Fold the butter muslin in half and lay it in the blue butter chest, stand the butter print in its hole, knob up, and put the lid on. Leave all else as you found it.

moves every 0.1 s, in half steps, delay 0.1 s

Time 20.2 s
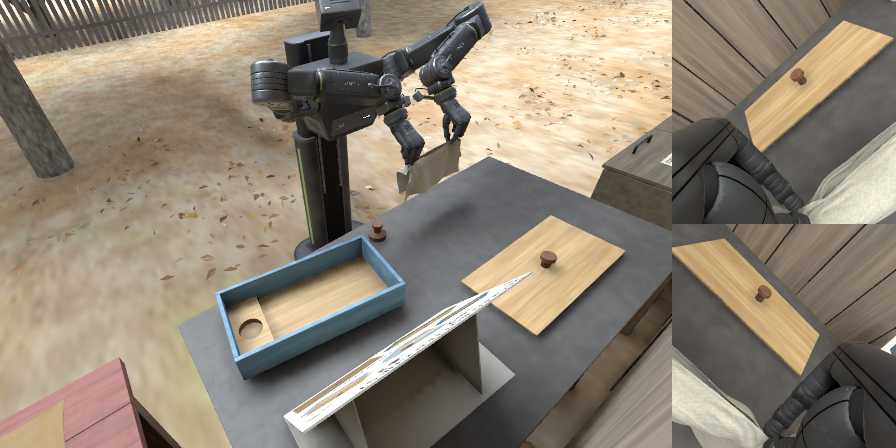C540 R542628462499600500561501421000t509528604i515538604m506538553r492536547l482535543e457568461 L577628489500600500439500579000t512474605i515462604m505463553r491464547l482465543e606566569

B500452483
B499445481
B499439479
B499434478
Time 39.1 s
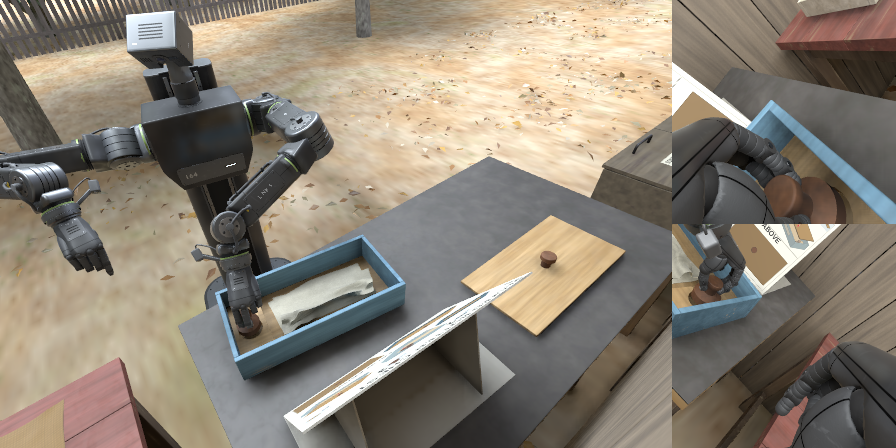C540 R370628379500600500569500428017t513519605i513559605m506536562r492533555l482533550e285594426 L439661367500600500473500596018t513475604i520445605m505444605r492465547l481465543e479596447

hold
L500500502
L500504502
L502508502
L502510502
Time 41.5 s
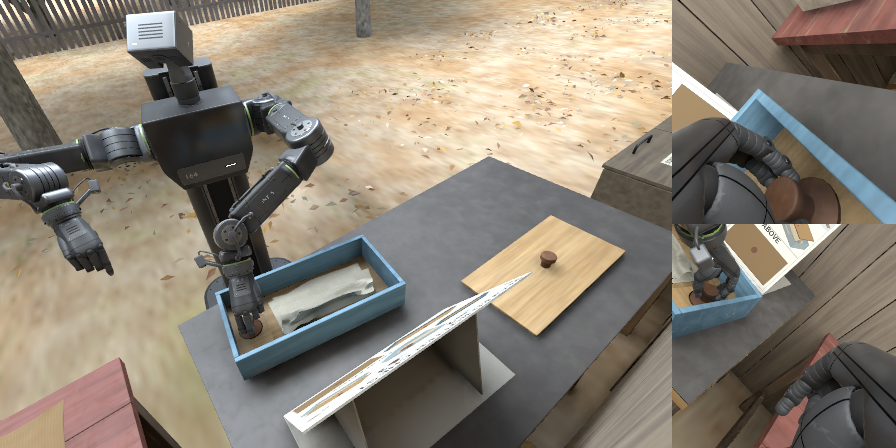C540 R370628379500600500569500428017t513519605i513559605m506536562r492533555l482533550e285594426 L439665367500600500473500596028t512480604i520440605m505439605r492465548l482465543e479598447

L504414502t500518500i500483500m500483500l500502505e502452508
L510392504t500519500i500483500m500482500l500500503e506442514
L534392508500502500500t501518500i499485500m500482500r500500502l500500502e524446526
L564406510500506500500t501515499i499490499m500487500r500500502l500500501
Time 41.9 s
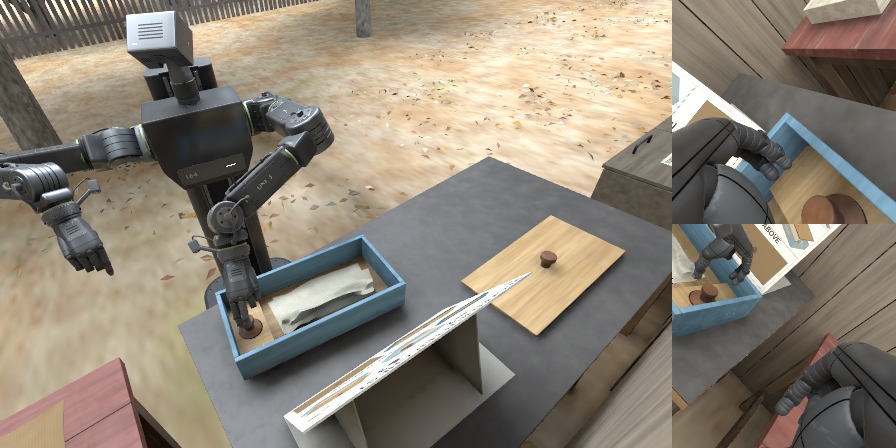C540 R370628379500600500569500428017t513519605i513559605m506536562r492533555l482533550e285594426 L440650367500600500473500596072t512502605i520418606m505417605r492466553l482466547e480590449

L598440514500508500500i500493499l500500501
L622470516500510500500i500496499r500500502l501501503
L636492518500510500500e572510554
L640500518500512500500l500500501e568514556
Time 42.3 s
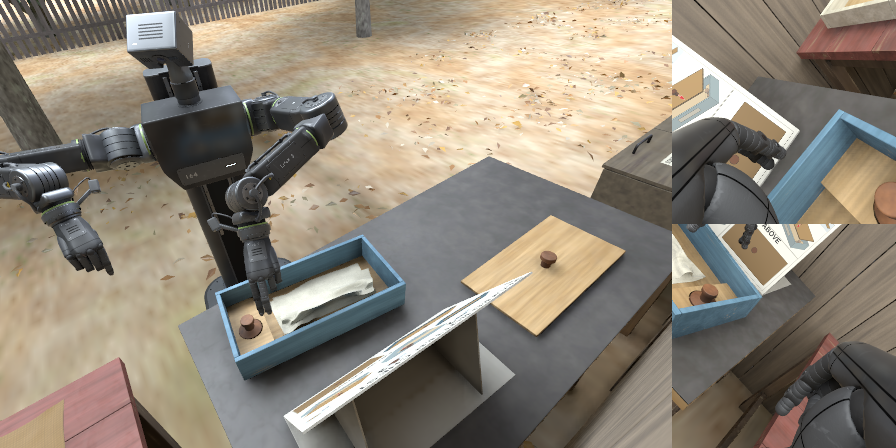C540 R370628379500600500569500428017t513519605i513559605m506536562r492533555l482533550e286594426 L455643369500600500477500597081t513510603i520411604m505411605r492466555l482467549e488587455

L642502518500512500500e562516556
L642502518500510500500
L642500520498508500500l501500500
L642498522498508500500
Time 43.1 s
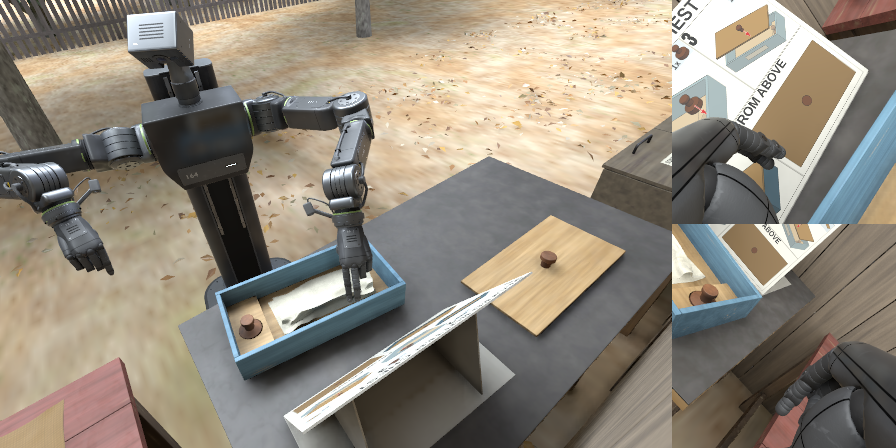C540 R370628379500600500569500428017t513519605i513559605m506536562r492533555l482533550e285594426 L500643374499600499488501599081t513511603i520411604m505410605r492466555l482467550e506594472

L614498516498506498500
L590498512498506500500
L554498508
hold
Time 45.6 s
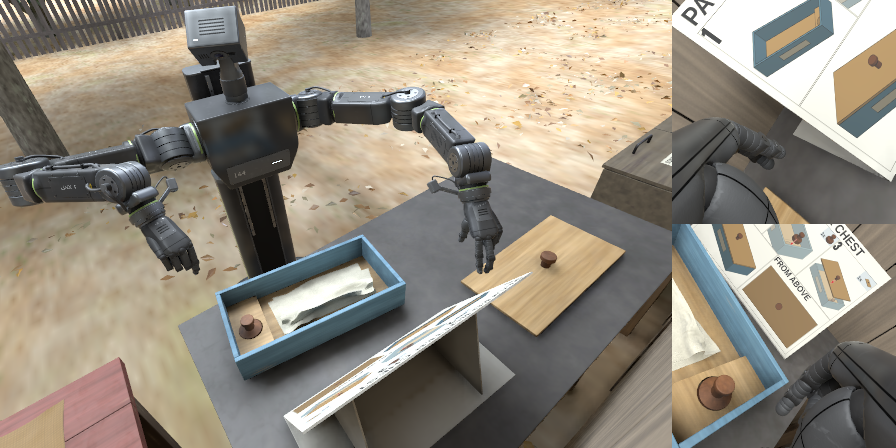C540 R426628376500600500577500436017t513519605i513559605m506536562r492533555l482533550e341594411 L574642390500600498481502598081t513511603i520411604m505410605r492466555l482467550e555598487

B530554526
L496498502 B527548523
B523540519
B517531515
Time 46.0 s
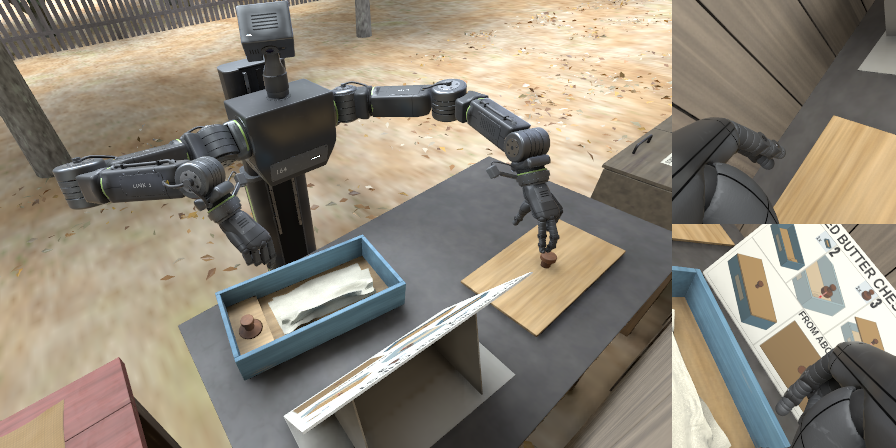C540 R461628377499600500581500442017t513519605i513559605m506536562r492533555l482533550e370594407 L608643402500600498474502596081t513511603i520411604m505410605r492466555l482467550e580598497

B511521510
B506510505
hold
hold
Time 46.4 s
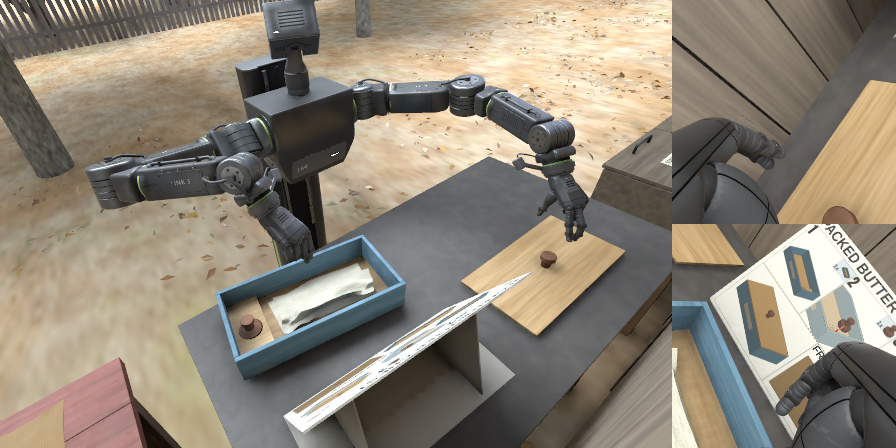C540 R472628378499600500583500444017t513519605i513559605m506536562r492533555l482533550e379594406 L619643407500600498471502596081t513511603i520411604m505410605r492466555l482467550e586598500

hold
hold
hold
L504524500t500496501i500504501m500504500
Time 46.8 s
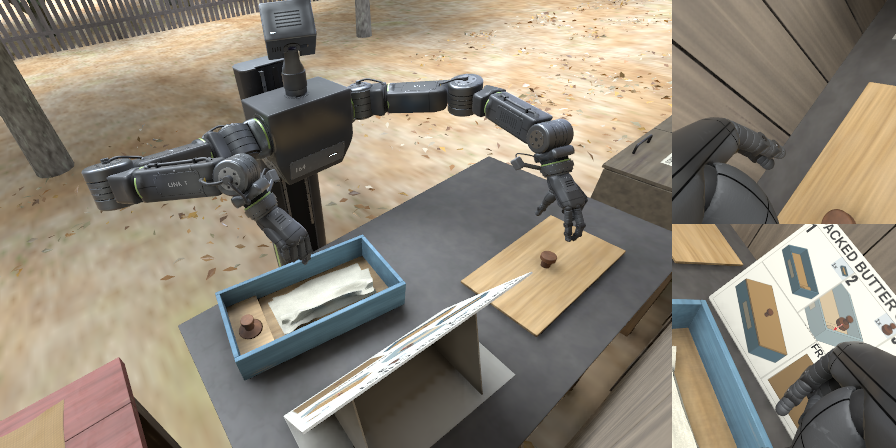C540 R471628378500600500583500444017t513519605i513559605m506536562r492533555l482533550e379594405 L618643406500600498471502596081t513511603i520411604m505410605r492466555l482467550e586598500

L504546496502502500500t500490501i500510501m500510500
L508576494t499489501i500512501m500512500
L512592492502504500500t499487500i500511500m500512500
L512598492502502500500t500488500i500510500m500512500
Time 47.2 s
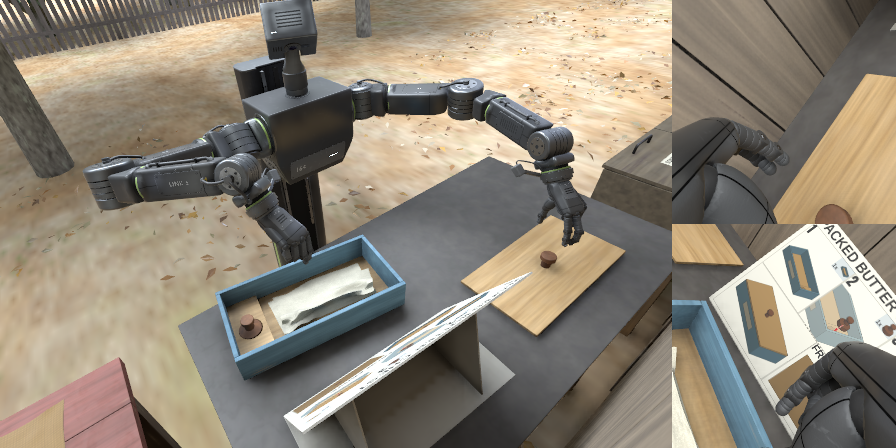C540 R471628378500600500583500444017t513519605i513559605m506536562r492533555l482533550e379594405 L619650405500600499472501596066t513501605i520422606m505421605r492466555l482467550e585603497

L510596494502502500500t500488500i500510500m500512500
L506584496t500487500i500511500m500512500
L502568498t500488500i500511500m500512500
L500542502t500490500i500512500m500512500
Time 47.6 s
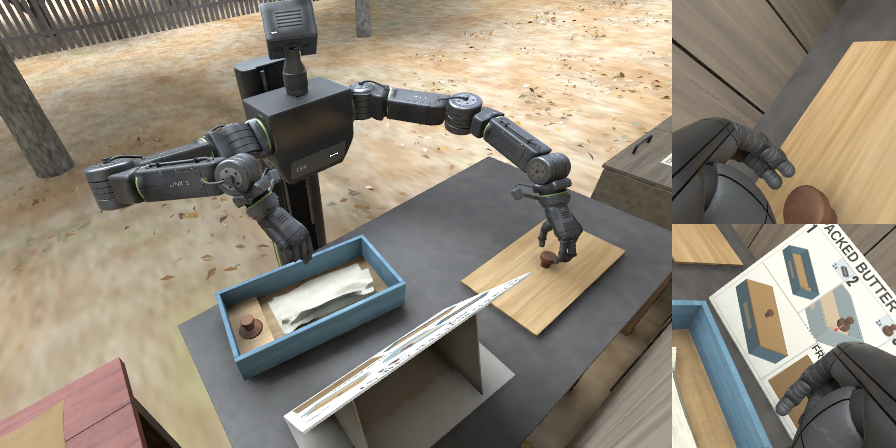C540 R472628378500600500583500444017t513519605i513559605m506536562r492533555l482533550e379594405 L621665404500600500473500596038t512486605i520435606m505436605r492466555l482467550e583611493

Lt500499500i500513500m500512500
L500506502t501498499i500501499m500500499
Lt501491497i499502498m500500498r500500498l500500499
Lt502483495i499504497m500502497l500500498
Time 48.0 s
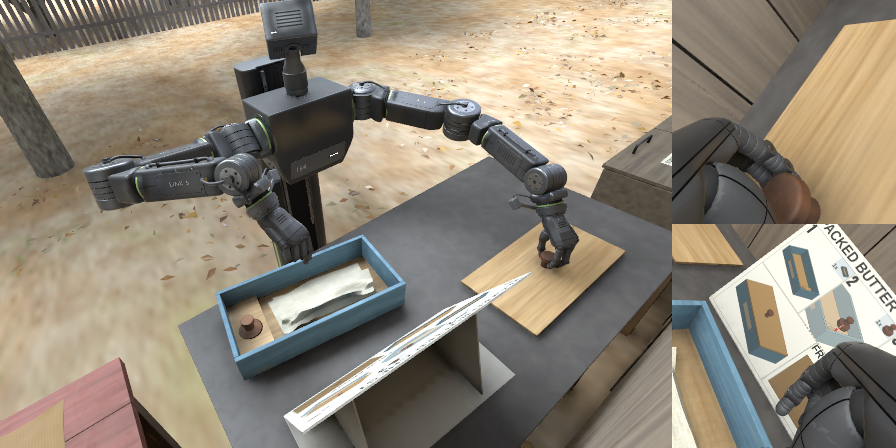C540 R472628378500600500583500444017t513519605i513559605m506536562r492533555l482533550e379594406 L621670404500600500473500596024t512482605i520444606m505446605r492466555l482467550e583613492

Li499506498r500500497
Lt501487497i499508498m500505498l500500498
Lt500492499i499508499m500504500r500500498l500500498
Lr500500498
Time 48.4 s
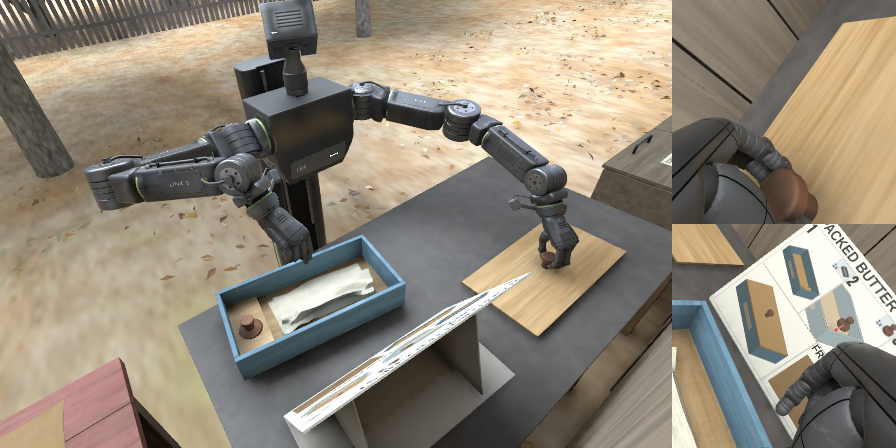C540 R472628378500600500583500444017t513519605i513559605m506536562r492533555l482533550e379594406 L621670404500600500473500596019t513477603i519444604m505446603r492466552l482467547e583613492

Lr500500498l501499498
Li499507498m500503499r500500498
hold
Lr500500498l500500498
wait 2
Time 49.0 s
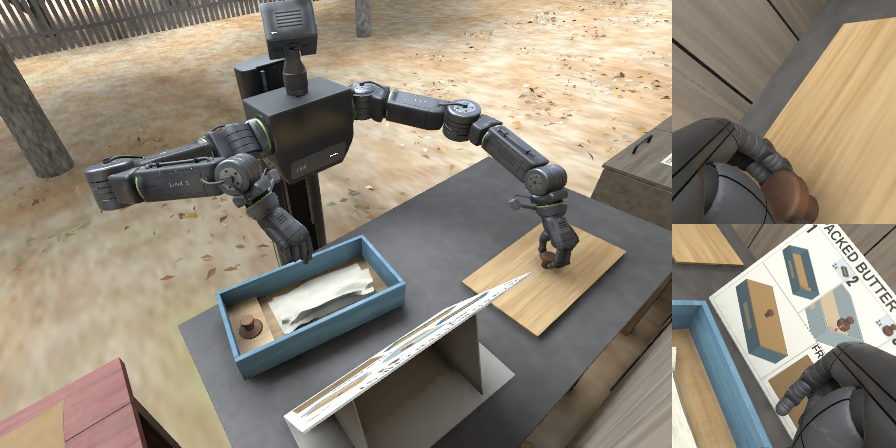C540 R472628378500600500583500444017t513519605i513559605m506536562r492533555l482533550e379594406 L621670404500600500473500596020t513478604i519445605m505447604r492466548l482466543e583613492

Lt501490498r499499499l500499499
hold
L496494504
hold
Lr500499499
hold
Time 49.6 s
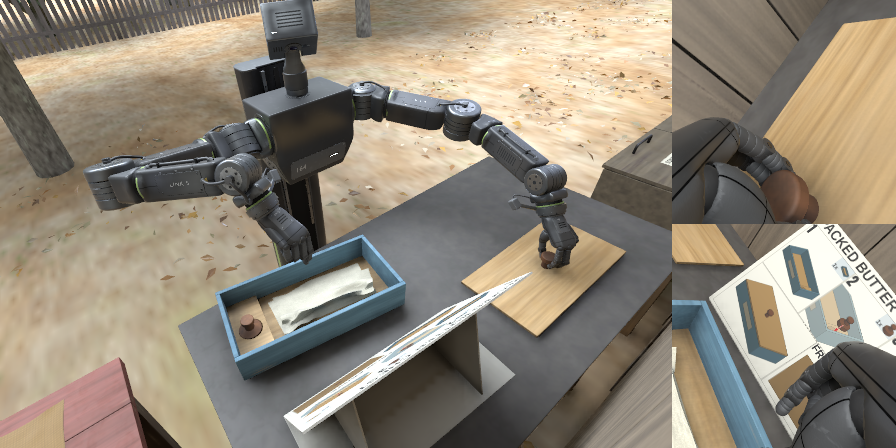C540 R472628378500600500583500444017t513519605i513559605m506536562r492533555l482533550e379594406 L621670404500600500473500596020t513478604i519444605m505446604r491465547l482465543e583613493

L498494502
hold
Lt502488497m500504498r500499500
L498486502t502485496i499509498m500505498
L498472502t502484495m500506497e500484496
L490456508e508472510
L472442520i499510497e518456534
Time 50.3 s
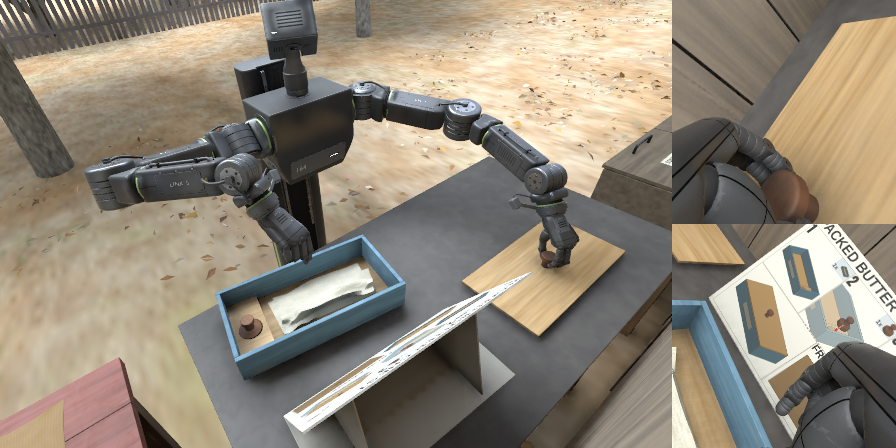C540 R472628378500600500583500444017t513519605i513559605m506536562r492533555l482533550e379594406 L621669404500600500473500596019t513477604i520444605m505447604r492464547l482465543e583612493

L450434536t501486496
L432428550
L418432558
L410434562
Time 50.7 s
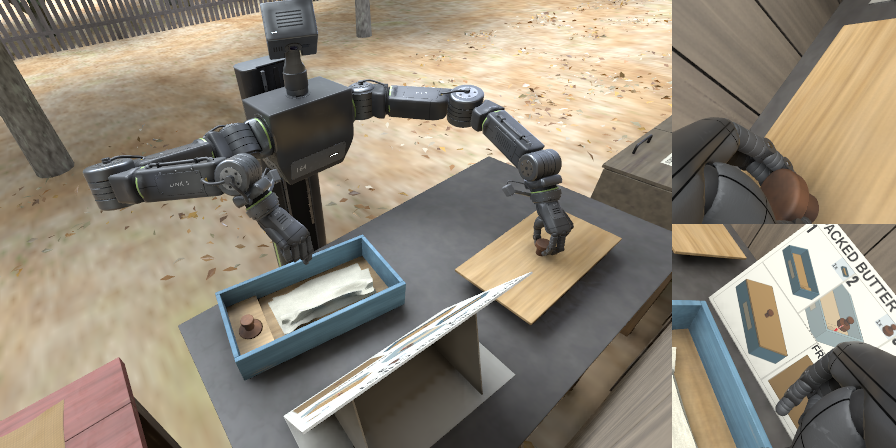C540 R472628378500600500583500444017t513519605i513559605m506536562r492533555l482533550e379594406 L614658409501600500473500596019t513477604i520444605m505447604r492464547l482465543e588602505

L406436564500502502500
L402438564e508464572
L394440558500504502500e504468562
L380446546500508502500e500470542
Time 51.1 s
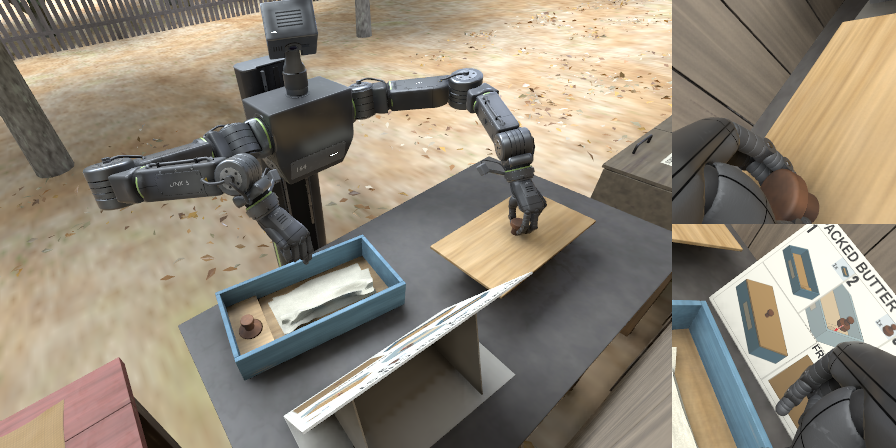C540 R472628378500600500583500444017t513519605i513559605m506536562r492533555l482533550e379594405 L599649419501600499474501596019t513477604i520444605m505447604r492464547l482465543e590596518

L366456528502510502500e498476518
L356468504502512502500e494476480
L352476484502512502500e492476456
L350482474500510500500e488476436
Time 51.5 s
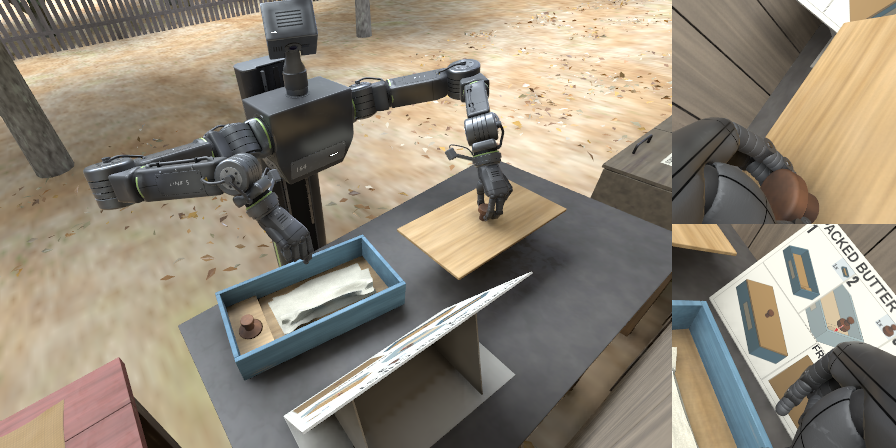C540 R472628378500600500583500444017t513519605i513559605m506536562r492533555l482533550e379594405 L578643422500600500479500598019t513477604i520445605m505447604r492464547l482465543e589592518

L350482470500510500500e482472422
L350482468500508500500e478472416
L350482468500510502500e468472404
L352484470500508502500e462474402
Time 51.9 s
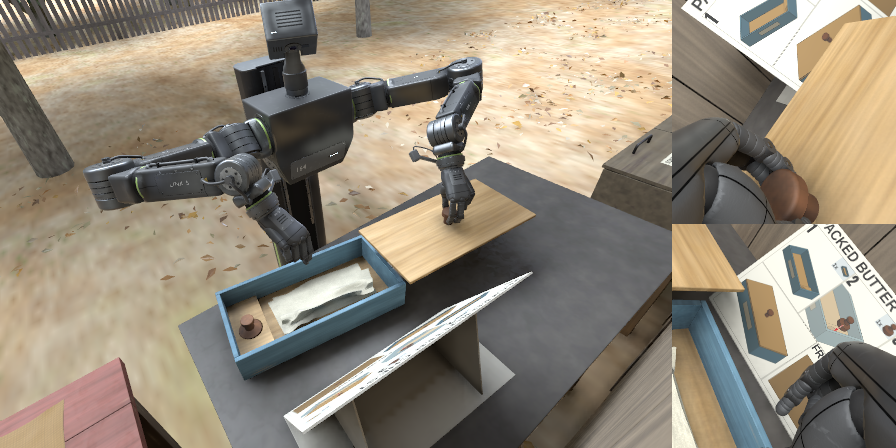C540 R472628378500600500583500444017t513519605i513559605m506536562r492533555l482533550e379594405 L557641418500600500483500599019t513477604i520445605m505447604r492464547l482465543e587589509

L366484472498508502500e460476410
L388486478498506500500e462484422
L422488486498506500500e472486448
L456492494
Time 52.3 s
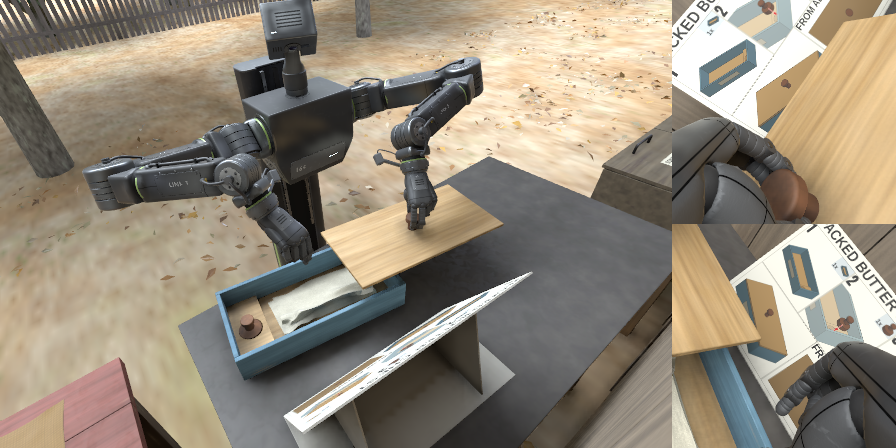C540 R471628377500600500583500444017t513519605i513559605m506536562r492533555l482533550e379594405 L535639413500600500487500599019t513477604i520445605m505447604r492464547l482465543e581585494

hold
L496496502500500502500
L500496504
hold
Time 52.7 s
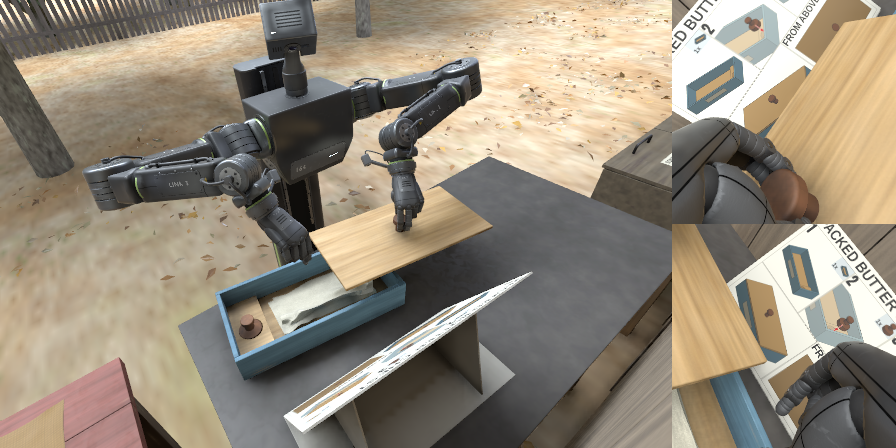C540 R472628378500600500583500444017t513519605i513559605m506536562r492533555l482533550e379594405 L530638412500600500489500599019t513477604i520445605m505447604r492464547l482465543e579584490

B500499500
B497494500
B491485500
B484474500
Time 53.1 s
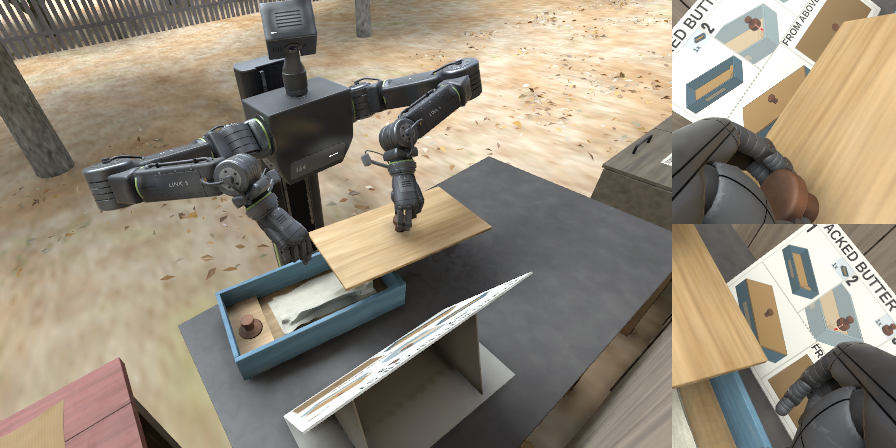C540 R471628377499600500583501444017t513519605i513559605m506536562r492533555l482533550e376594405 L529639411499600500489500599019t513477604i520445605m505447604r492464547l482465543e576584490

B479463499
B474454499
B470448499
B467444499
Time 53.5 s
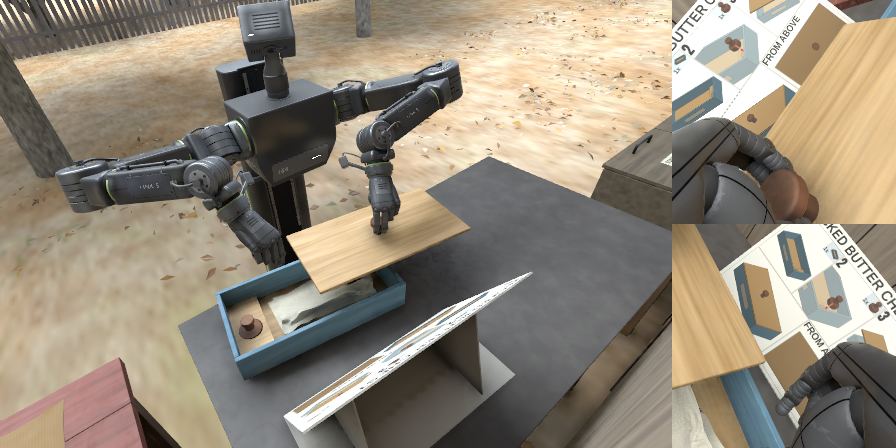C540 R455628376500600500583500444017t513519605i513559605m506536562r492533555l482533550e362594404 L513638410499600500489500599019t513477604i520445605m505447604r492464547l482465543e562584488

B466442499
Lt503486496 B466442499
B468444499
B471449499
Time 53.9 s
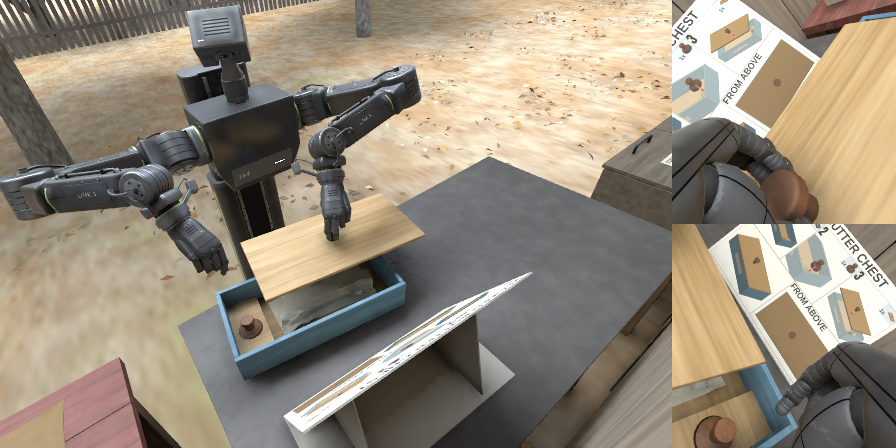C540 R427628373500600500583500443017t513519605i513559605m506536562r492533555l482533550e334594401 L485638407500600500489500599019t513477604i520445605m505447604r492464547l482465543e535584485

B475456500
B479465500
B485474500
Lt500486496 B492485500
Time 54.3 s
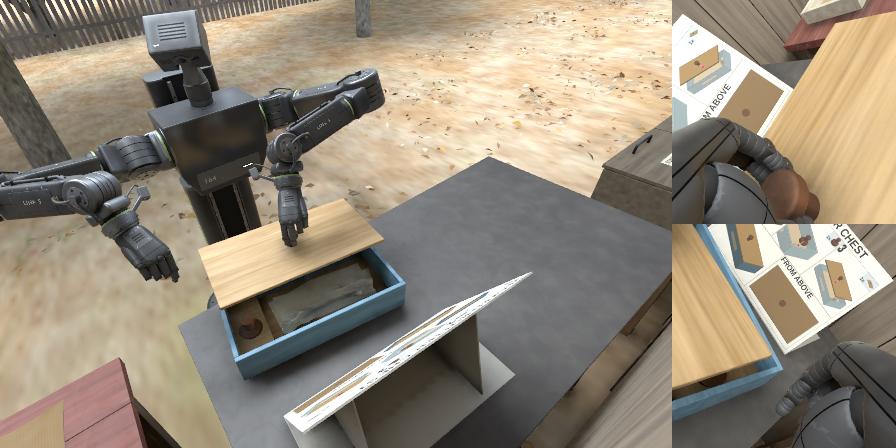C540 R404628371500600500582500443017t513519605i513559605m506536562r492533555l482533550e313593399 L463638404500600500489500599019t514477604i520444605m505447604r492464547l482465543e513584483

hold
hold
hold
hold
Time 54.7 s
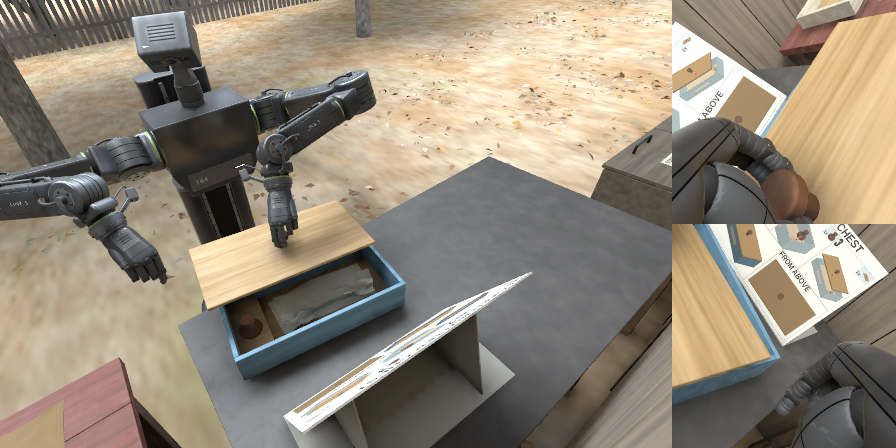C540 R401628370500600500582500443017t513519605i513559605m506536562r492533555l482533550e309593398 L460639404499600500489500599019t513477604i520445605m505447604r492464547l482465543e509584483

hold
hold
hold
hold
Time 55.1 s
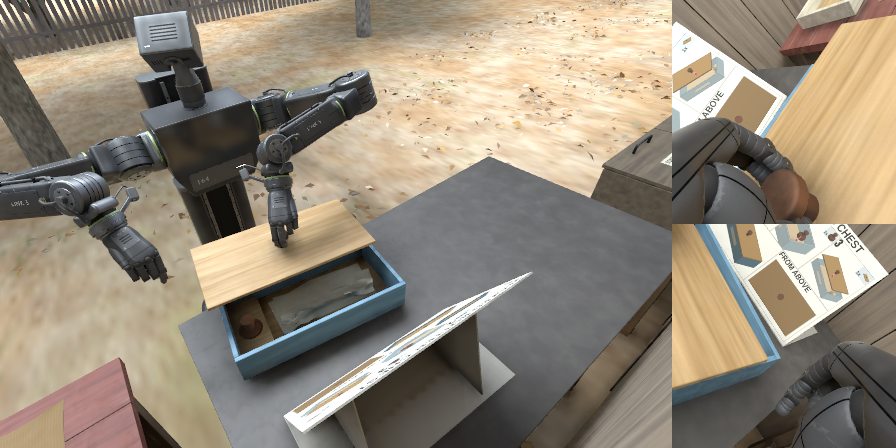C540 R400628370500600500582500443017t513519605i513559605m506536562r492533555l482533550e308594399 L459638404500600500489500599019t513477604i520445605m505447604r492464547l482465543e509584482

hold
hold
hold
L514496484
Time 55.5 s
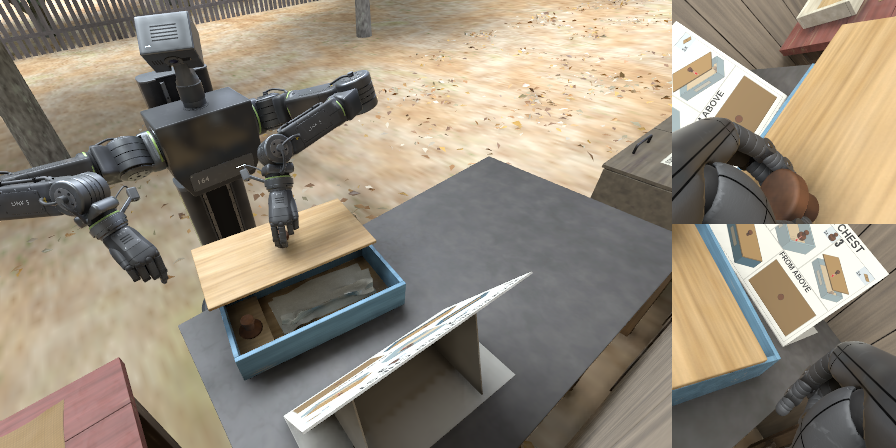C540 R401628370500600500582500443017t513519605i513559605m506536562r492533555l482533550e308594399 L459639404500600500489500599019t513477604i520445605m505447604r492464547l482465543e509584482

L528498466
L544500444498502498500
L550502434
L554504428498504496500
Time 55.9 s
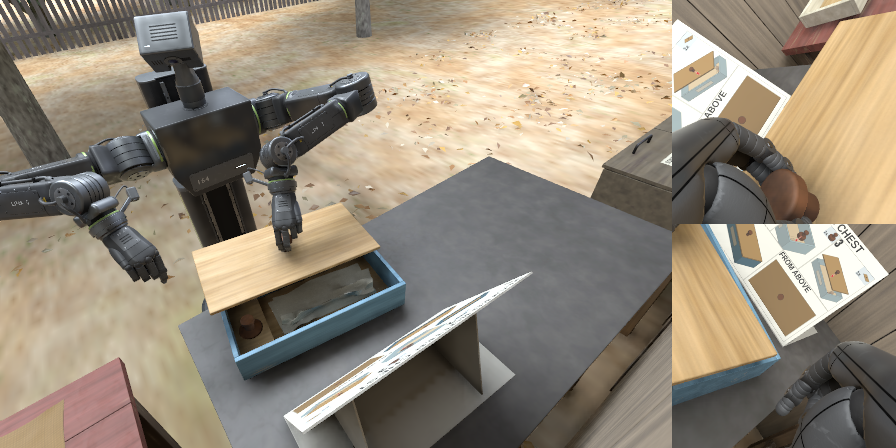C540 R401628370500600500582500443017t513519605i513559605m506536562r492533555l482533550e308594399 L463639398500600500490500599018t513477604i520445605m505447604r492464547l482465543e508586480

L554508430e486516470
L546522442e488520472
L536534456498502498500e490526474
L522542474e494528480
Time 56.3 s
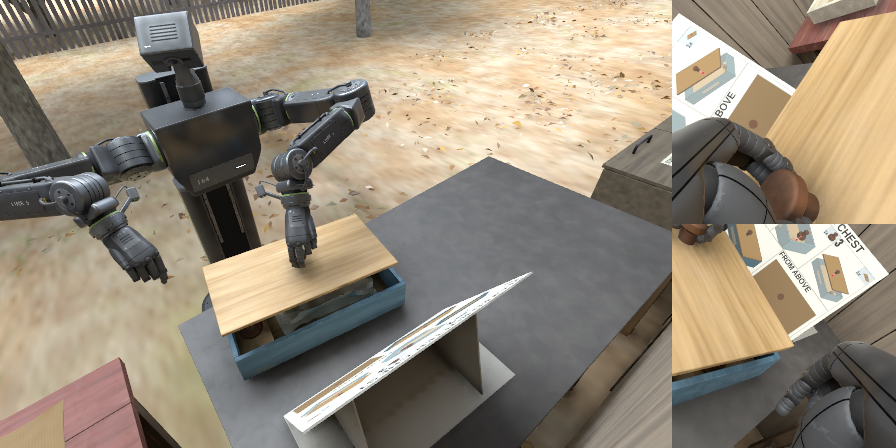C540 R401628370500600500582500443017t513519605i513559605m506536562r492533555l482533550e308594399 L471642387501600500491500600018t513477604i520445605m505447604r492464547l482465543e506589476

L512542488e496528484
L504528496e498516492
hold
L500502502
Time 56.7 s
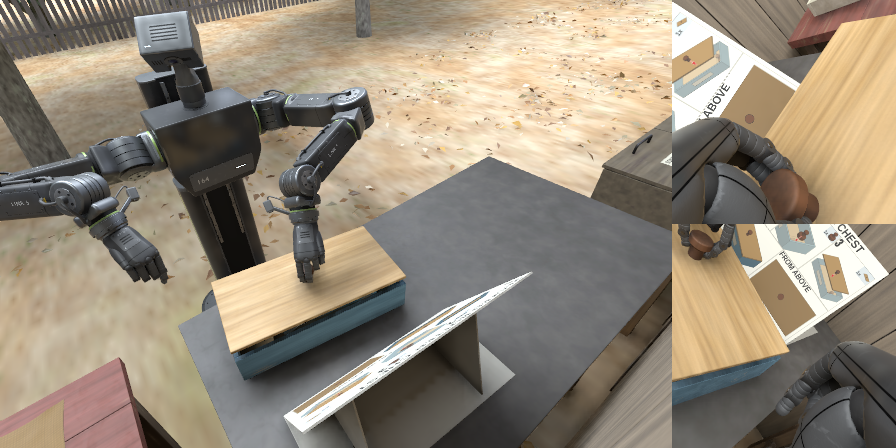C540 R401628370500600500582500443017t513519605i513559605m506536562r492533555l482533550e308594399 L474648384502600500492500600018t513477604i520445605m505447604r492464547l482465543e506593474

hold
hold
hold
hold
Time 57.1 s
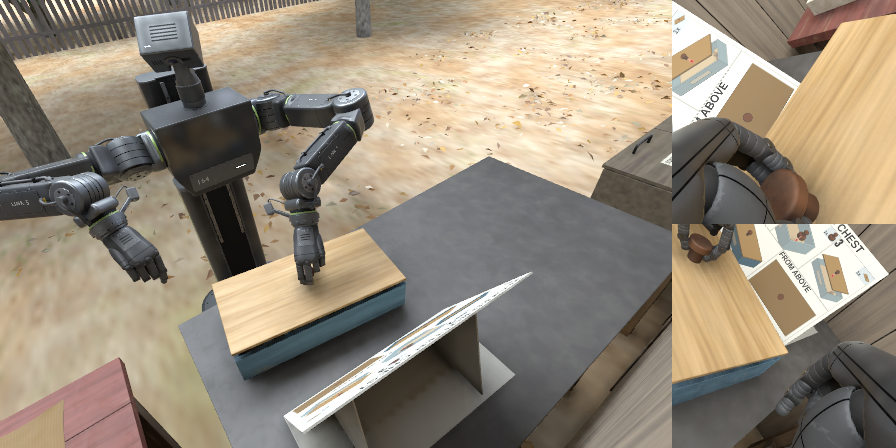C540 R401628370500600500582500443017t513519605i513559605m506536562r492533555l482533550e308594399 L474649384502600499492501600018t513477604i520445605m505447604r492464547l482465543e506593474

hold
L502496504
hold
hold
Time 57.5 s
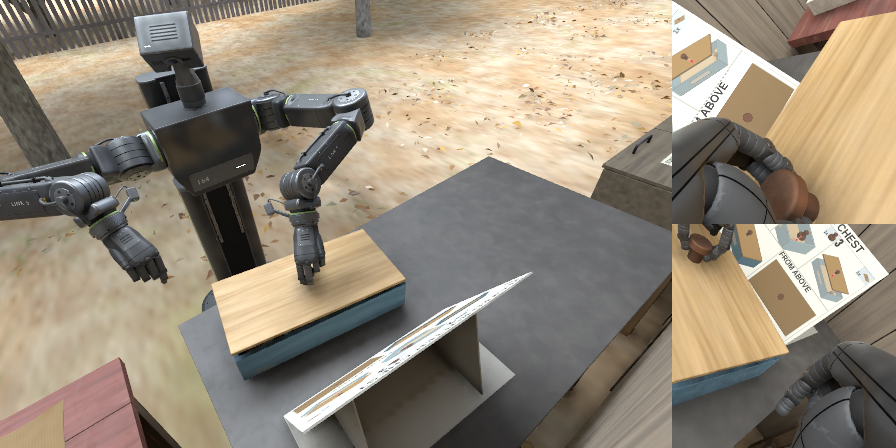C540 R401628370500600500582500443017t513519605i513559605m506536562r492533555l482533550e308594399 L474649384502600499492501600018t513477604i520445605m505447604r492464547l482465543e506593474

L502496504
hold
hold
L500498504
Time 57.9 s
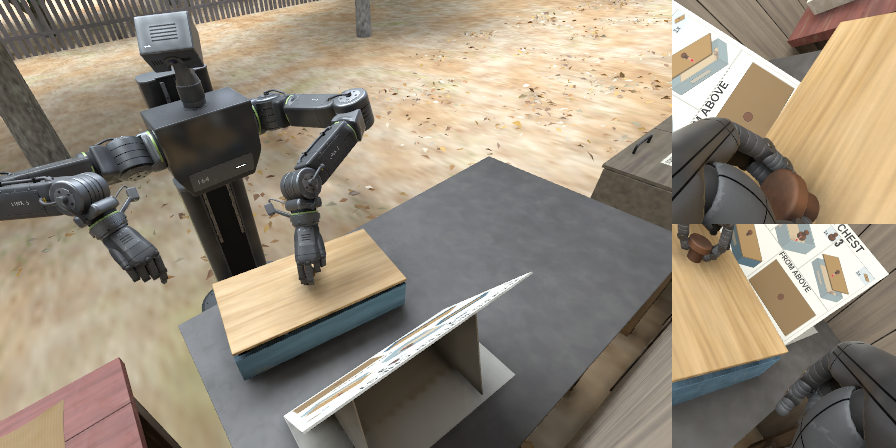C540 R401628370500600500582500443017t513519605i513559605m506536562r492533555l482533550e308594399 L474649384502600499492501600018t513477604i520445605m505447604r492464547l482465543e506593474

L498502504498500498500
L498506504
L498508504498500496500
L498510504
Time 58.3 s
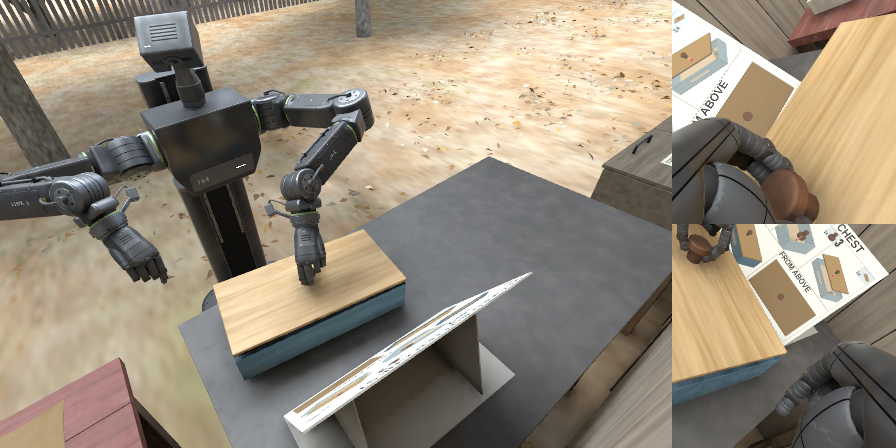C540 R401628370500600500582500443017t513519605i513559605m506536562r492533555l482533550e308594399 L474650384503600499492501600018t513477604i520445605m505447604r492464547l482465543e506593474

L500510504
L500510504
L500510504
L500508504
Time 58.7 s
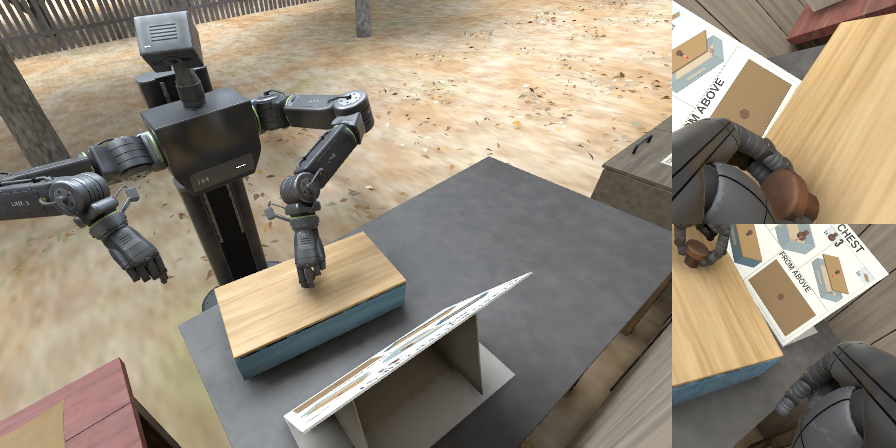C540 R401628370500600500582500443017t513519605i513559605m506536562r492533555l482533550e308594399 L474653384504600499492502600018t513477604i520445605m505447604r492464547l482465543e506595474

hold
hold
hold
L500502502t500491498i499507499m500504499
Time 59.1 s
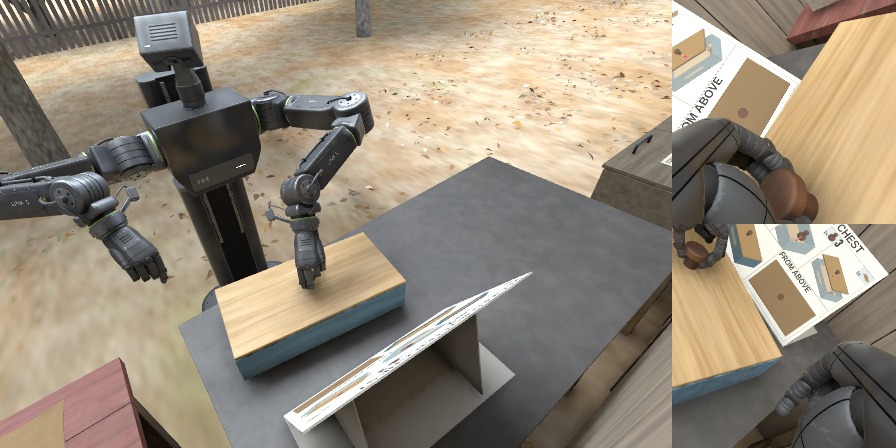C540 R401628370500600500582500443017t513519605i513559605m506536562r492533555l482533550e308594399 L474653384504600498492502600019t513477604i520445605m505447603r492464547l482465543e506595474

L500500502t500497500i500502500m500501500
L500498502t500501500i500499500m500499500
L500496504t500501500i500498500m500498500
L500492504t500501500i500498500m500498500
L500484504t500502500i500497500m500497500
L500466502t500506500i500494500m500493501r500501501l500501501
L500446504t500514500i500486500m500486501r500500503
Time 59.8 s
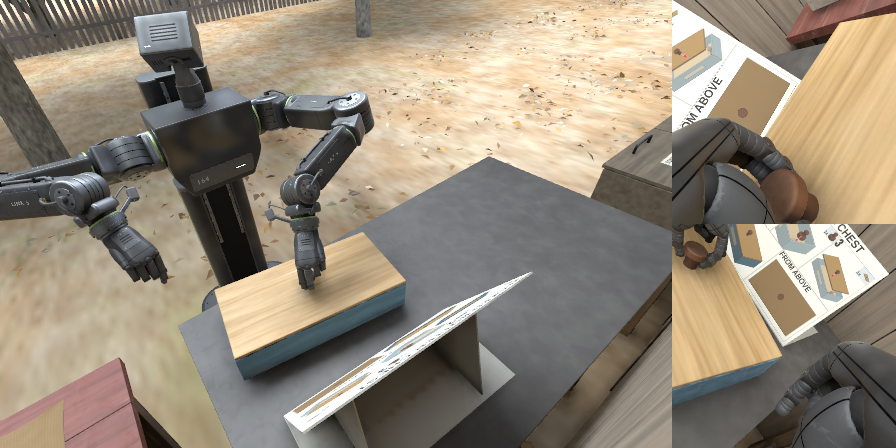C540 R401628370500600500582500443017t513519605i513559605m506536562r492533555l482533550e308594399 L474652384504600499492502600025t513480604i520441605m505443604r492464547l482465543e506594474

L490418516500500502500t500521499i500480499m500479500r500501504l500501504e500458514
L478404536t500522499i499479499m500479500l500501503e502446524
L460408560t500517500i499483500m500482501r500502504l501502503e506444534
L446422580502500504500t500512499i499492500m500487500r500501504l501502503e508448540
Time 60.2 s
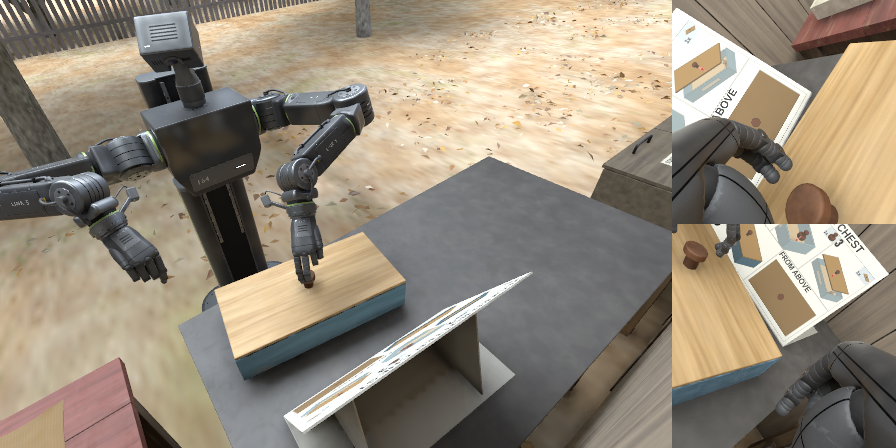C540 R401628370500600500582500443017t513519605i513559605m506536562r492533555l482533550e308594399 L472640387503600498492502600071t513502604i520419605m505420605r492465551l482467546e506587477

L436438594t500505499m500493500r500501503
L432444596502500506500i500498500l500500501
L440454586r500500501l500499501
L454466568504500504500
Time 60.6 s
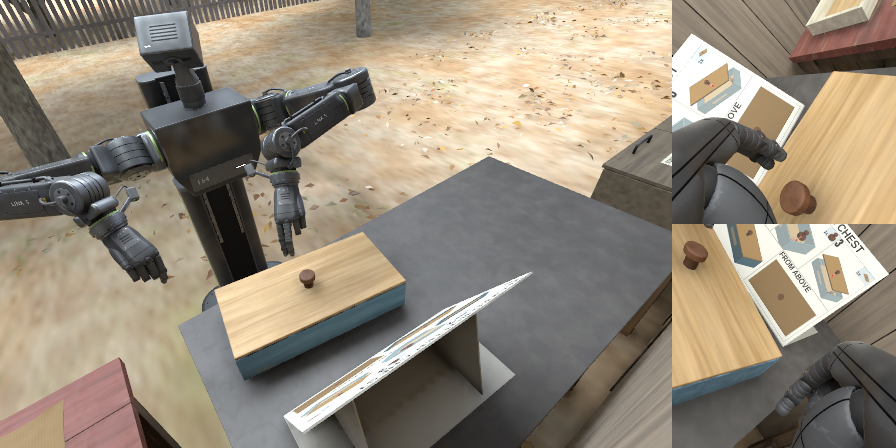C540 R401628370500600500582500443017t513519605i513559605m506536562r492533555l482533550e308594399 L462629401501600499492501600081t513510603i519412605m505411605r492466555l482468549e508580484

L472480544r500500501
Ll500500501
hold
hold
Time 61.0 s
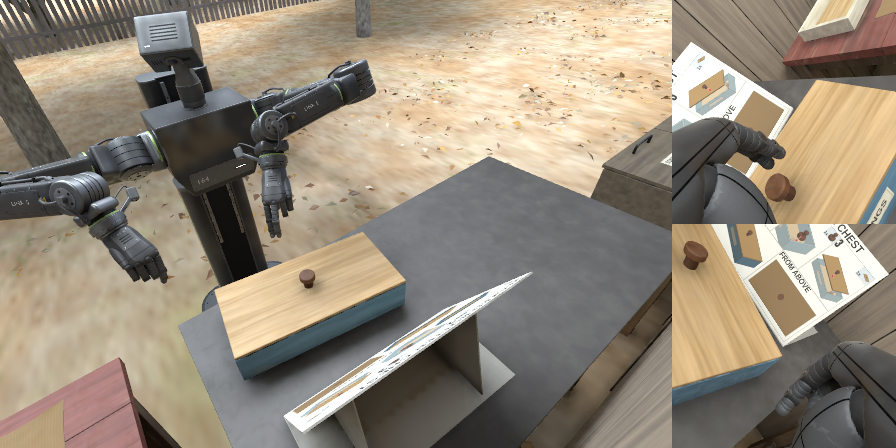C540 R401628370500600500582500443017t513519605i513559605m506536562r492533555l482533550e308594399 L457626407500600500492500600081t513510603i519411604m505411605r492466555l482468550e508578486

hold
hold
hold
hold
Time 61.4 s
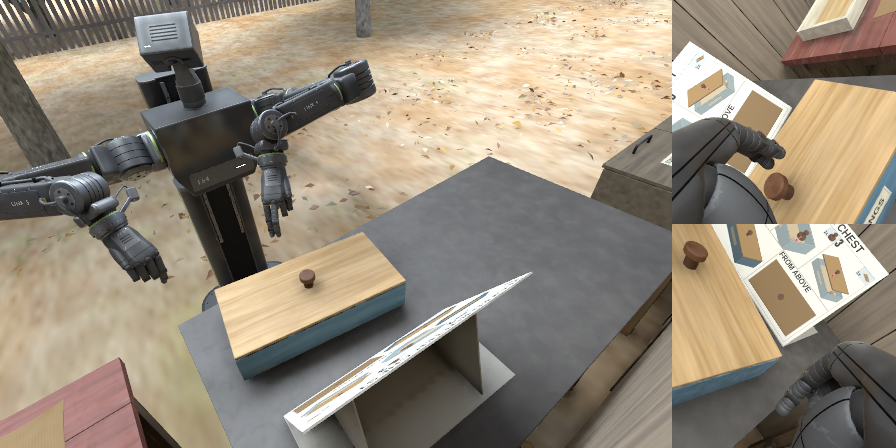C540 R401628370500600500582500443017t513519605i513559605m506536562r492533555l482533550e308594399 L457626408500600500492499600081t513510603i519411604m505411605r492466556l482468550e508578486

hold
hold
hold
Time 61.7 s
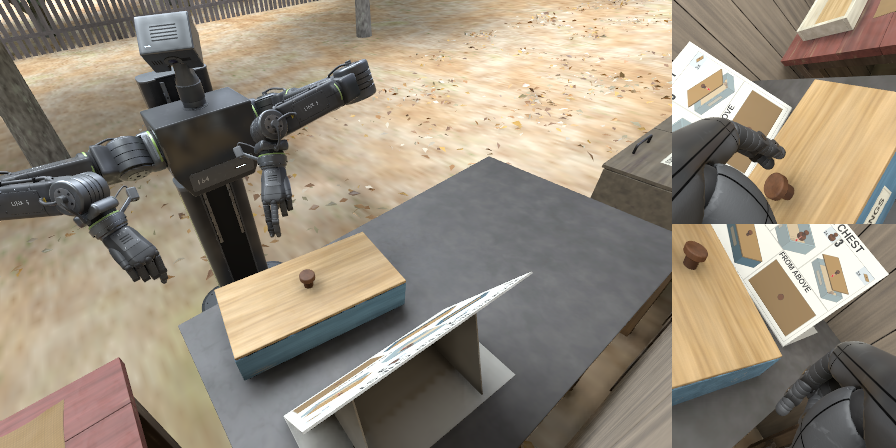C540 R401628370500600500582500443017t513519605i513559605m506536562r492533555l482533550e308594399 L457626407500600501492499600081t513510603i519411604m505411605r492466556l482468550e508578486

hold
hold
hold
hold
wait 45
done
